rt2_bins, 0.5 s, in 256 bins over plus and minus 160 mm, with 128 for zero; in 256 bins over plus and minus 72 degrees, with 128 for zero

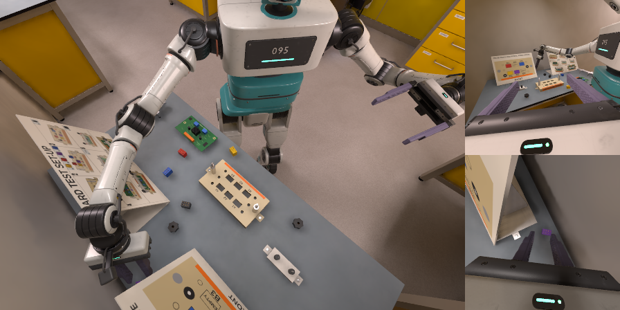R 665 -464 80, 39 0 -92, 8 -100 4, 42. L 374 289 282, 26 -96 -11, -96 -27 10, 128. Base. Camera 682 -212 754, -47 7 -88, 13 99 1

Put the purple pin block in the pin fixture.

0 144 117 119 129 124 124 170 128 128 128 128 128 128 0 128 128 128
